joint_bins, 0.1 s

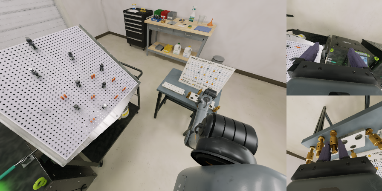R joints -6 10 90 95 10 -86 10, -22 -757 869, -11 -32 -94, 95 -32 0, 26. L joints -11 145 40 115 -75 55 149, 383 261 1338, 0 0 -100, 0 100 0, 94. Torso joints 485. Base. Head -60 52. Camera 198 -65 1611, 31 -53 -79, -86 -51 0

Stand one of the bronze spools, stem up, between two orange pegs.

127 129 127 131 128 124 128 0 128 128 128 128 128 128 128 255 128 128 128 128 128 128
